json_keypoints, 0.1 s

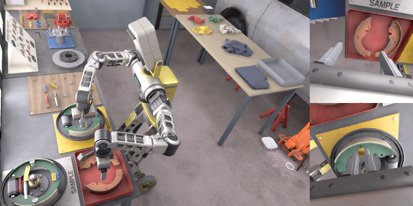R 442 137 133, 0 0 -100, 100 2 0, 15. L 421 454 205, 0 0 -100, -7 -100 0, 90. Base. Camera 572 998 1165, -38 -62 -68, -91 36 18
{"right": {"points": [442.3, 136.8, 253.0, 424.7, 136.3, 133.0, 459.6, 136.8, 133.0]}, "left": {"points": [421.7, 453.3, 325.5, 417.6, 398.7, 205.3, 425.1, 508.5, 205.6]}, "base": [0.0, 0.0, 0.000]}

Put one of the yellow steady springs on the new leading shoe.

{"right": {"points": [442.3, 136.8, 247.9, 432.0, 136.4, 128.0, 452.2, 136.7, 127.9]}, "left": {"points": [421.7, 453.2, 325.5, 417.6, 398.7, 205.4, 425.1, 508.5, 205.7]}, "base": [-0.1, 0.0, 0.000]}
